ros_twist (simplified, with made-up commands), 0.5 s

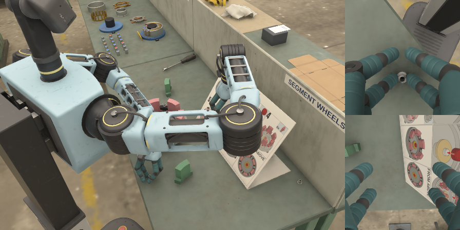R 469 -282 251, 0 0 -100, 87 -50 0, 69, tips 19 -42 131, 19 43 131, -19 42 131, -19 -43 131. L 203 -118 24, -39 -17 -90, -40 92 1, 6, tips 19 10 131, 19 -12 131, -19 -13 131, -19 12 131. Base. Camera -199 -697 919, 53 55 -65, 68 -73 -7

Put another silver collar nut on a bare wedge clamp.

right_twist: {linear: {x: 0.000, y: 0.000, z: 0.000}, angular: {x: 0.00, y: 0.00, z: 0.00}}
right_gripper: {position: 0.069}
right_thumb: {thumb_x: 0.000, thumb_y: 0.000, thumb_z: 0.000}
right_index: {index_x: 0.000, index_y: 0.000, index_z: 0.000}
right_middle: {middle_x: 0.000, middle_y: 0.000, middle_z: 0.000}
right_ring: {ring_x: 0.000, ring_y: 0.000, ring_z: 0.000}
left_twist: {linear: {x: 0.000, y: 0.000, z: 0.000}, angular: {x: 0.00, y: 0.00, z: 0.00}}
left_gripper: {position: 0.000}
left_thumb: {thumb_x: 0.000, thumb_y: -0.012, thumb_z: -0.003}
left_index: {index_x: 0.000, index_y: 0.013, index_z: -0.003}
left_middle: {middle_x: 0.000, middle_y: 0.007, middle_z: -0.003}
left_ring: {ring_x: 0.000, ring_y: -0.006, ring_z: -0.003}
cmd_vel: {linear: {x: 0.000, y: 0.000}, angular: {z: 0.000}}
